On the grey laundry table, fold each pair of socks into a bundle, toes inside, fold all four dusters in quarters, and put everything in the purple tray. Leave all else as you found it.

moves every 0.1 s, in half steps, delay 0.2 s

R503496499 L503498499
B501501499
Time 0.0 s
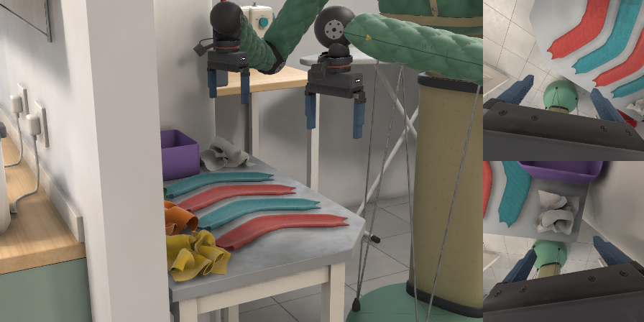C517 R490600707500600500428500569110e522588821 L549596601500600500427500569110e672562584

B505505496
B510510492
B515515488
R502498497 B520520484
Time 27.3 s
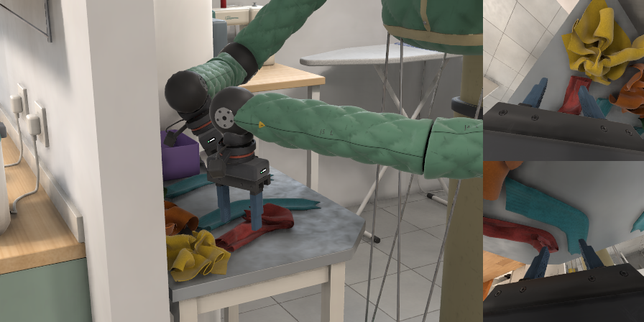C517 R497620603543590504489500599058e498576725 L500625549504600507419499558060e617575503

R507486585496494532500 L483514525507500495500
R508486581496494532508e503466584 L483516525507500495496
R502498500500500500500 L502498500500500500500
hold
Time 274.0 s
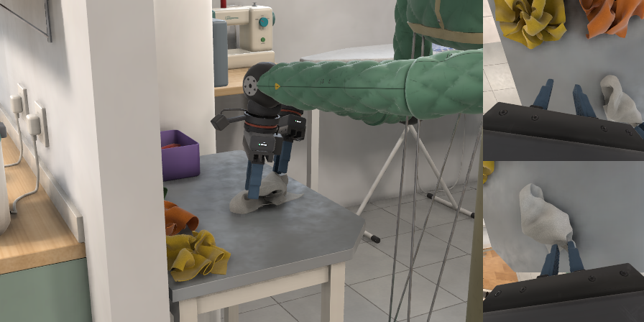C517 R522630638483588456458534584018e622613744 L505618571486599499489499599039e606543490

hold
R502496502
R504488508506500502500
R508476514512500504500e492500494
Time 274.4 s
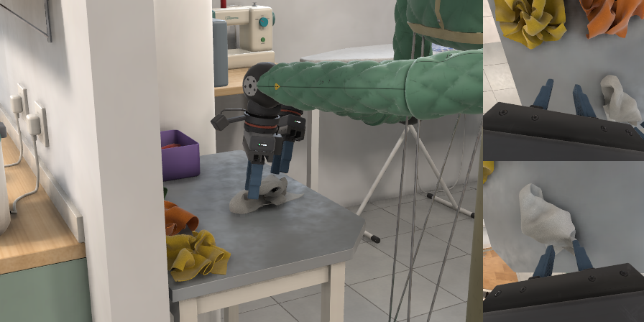C517 R522630638483588456458534584036e622613744 L505618571486599499489499599039e606543490

R511464522514500506500
R513458528514500506503
R513464526514500506500
R513472520514500508500
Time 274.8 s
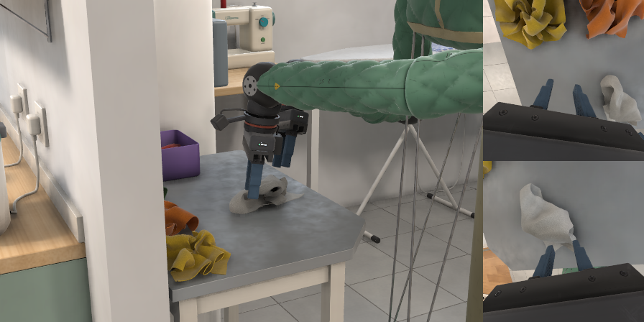C517 R523625641481591462457527586036e621613745 L505618571486599499489499599039e606543490

R514488506512496506500
R516500495512490504500
R519508483512488504500
R523512477512488504500
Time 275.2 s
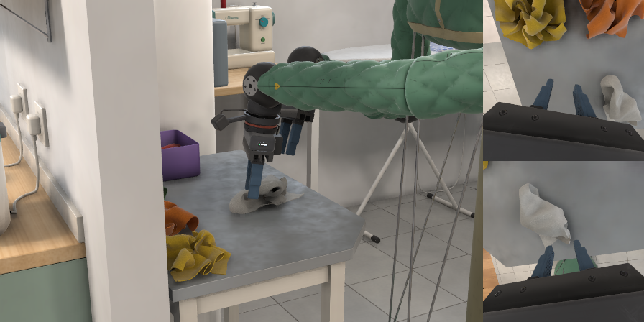C517 R525620645476592470456517588039e620612747 L505618571486599499489499599039e606543490

R525514471512488502500
R523512471510488502500
R519510475510488504500
R515508482510488504500
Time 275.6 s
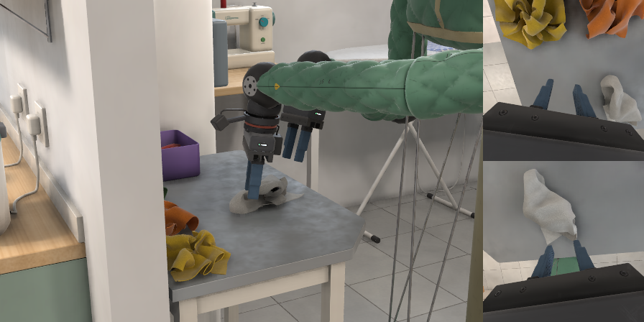C517 R530623639476594477447507585039e616613746 L505618571486599499489499599039e606543490

R508502492
R504498498502498500500
hold
hold
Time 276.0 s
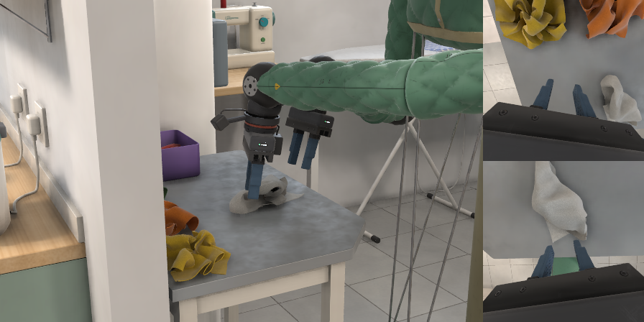C517 R533625635475595482441500581039e614613744 L505618571486599499489499599039e606543490

R500510496500498500497
R498524488500494500500
R497532482498494500500
R497536480498494500500
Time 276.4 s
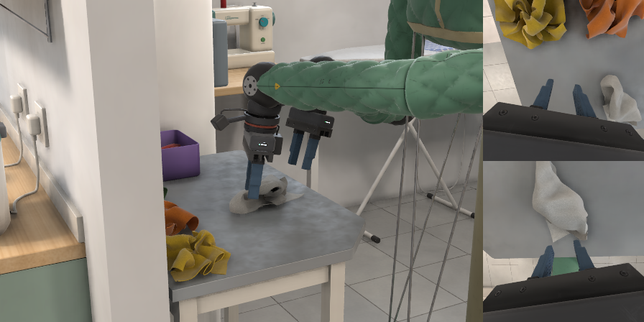C517 R533625635475595482441500580039e613613744 L505618571486599499489499599039e606543490

R499538482500494500500
R497538484500494500500
R496534488
R496528492
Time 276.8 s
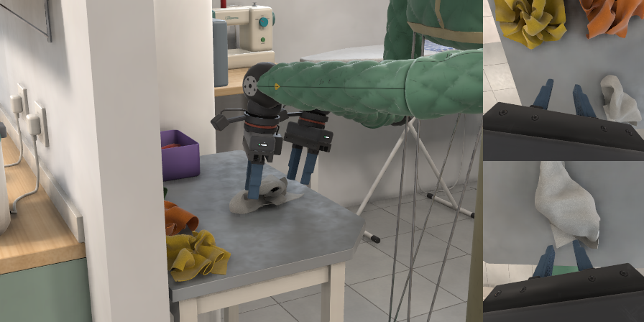C517 R532634630476595481437500577036e612613743 L505618571486599499489499599039e606543490

R498516498
hold
hold
R502500502500500500492
